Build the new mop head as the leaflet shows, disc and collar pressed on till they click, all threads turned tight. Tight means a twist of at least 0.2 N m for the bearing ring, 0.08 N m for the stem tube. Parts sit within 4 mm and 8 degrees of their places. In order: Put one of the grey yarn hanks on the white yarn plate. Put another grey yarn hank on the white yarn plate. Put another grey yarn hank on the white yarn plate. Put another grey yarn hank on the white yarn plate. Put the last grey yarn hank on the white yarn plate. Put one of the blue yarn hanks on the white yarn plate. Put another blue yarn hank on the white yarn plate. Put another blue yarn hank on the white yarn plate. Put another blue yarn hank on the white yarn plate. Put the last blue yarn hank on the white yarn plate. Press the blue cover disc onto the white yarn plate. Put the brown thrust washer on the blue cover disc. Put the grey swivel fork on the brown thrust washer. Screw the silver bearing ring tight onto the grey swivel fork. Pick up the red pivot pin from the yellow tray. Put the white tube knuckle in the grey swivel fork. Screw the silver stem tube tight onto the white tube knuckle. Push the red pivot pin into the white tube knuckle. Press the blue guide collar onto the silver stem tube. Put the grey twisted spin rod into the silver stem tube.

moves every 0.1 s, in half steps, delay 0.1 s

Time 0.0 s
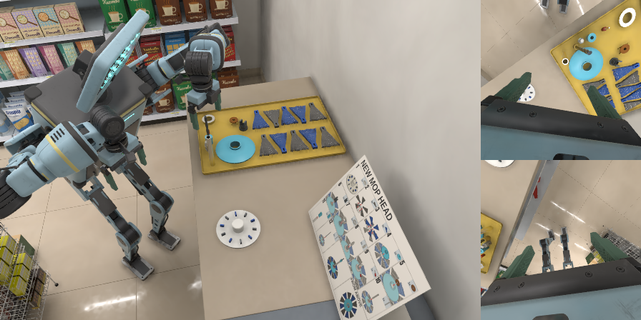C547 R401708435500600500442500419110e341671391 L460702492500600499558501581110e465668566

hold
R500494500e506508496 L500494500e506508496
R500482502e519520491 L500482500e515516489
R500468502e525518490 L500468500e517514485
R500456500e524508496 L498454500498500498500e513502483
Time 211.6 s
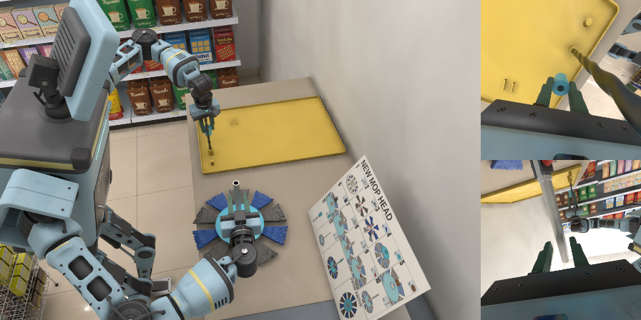C547 R484717419490504599400500490034e425710324 L453742527500600501406501466029e397676577

L508376478506546502500
L508376476506546502500
L508376475506546500500e524446478
L513384459506550500500
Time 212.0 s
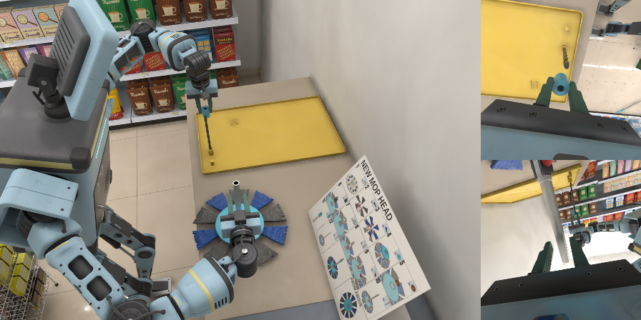C547 R484718420490504599400500490034e425709324 L455715521501600505400501501029e400666574

L520398439506554500500
L528432412506552498500
L536468390506550498500e574464423
L539490378504548498500e577472411
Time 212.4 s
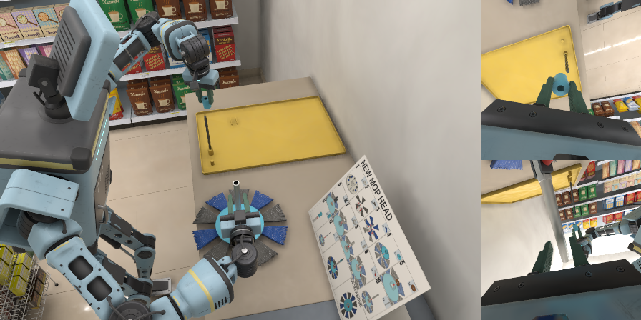C547 R484718420490504599400500490034e425709324 L460696506504600509408500539029e410655564

R500498502 L539498376504548496500
R499498514 L537504376502546496500
R498492526 L539500376502546496500
R496496530 L539502376502546494500
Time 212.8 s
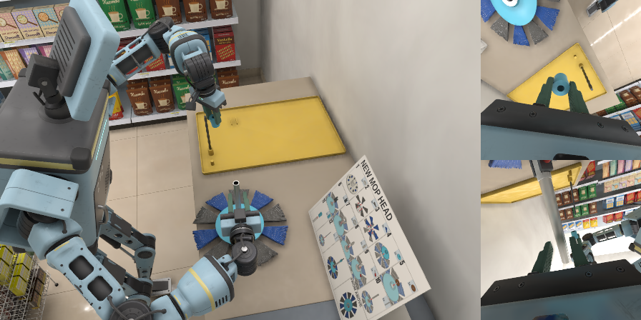C547 R484717421490504599400500490034e426710324 L468695479509599510428500569029e426651544

R496498528 L539502376502546494500e540494395
R497500518 L539500374500546494500e532496392
R500500506500502500478 L539500374500546494500e524502391
L539502374500546494500e516504387
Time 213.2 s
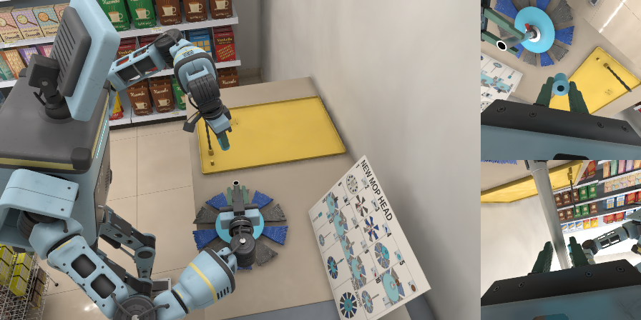C547 R483717426491504599400500491032e427710326 L477695451516598507456500590029e436650520

L539504378500544494500
L534514394500538496500
L526520418500530496500
L517516455500516496500
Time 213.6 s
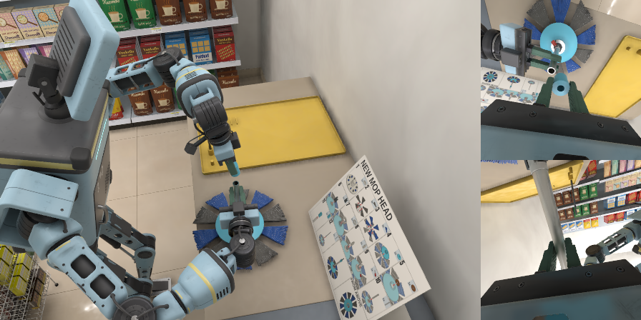C547 R483717426491504600400500491018e427710326 L484697427520598503486500599029e438652495

hold
R500500500
hold
L500500500500500500500
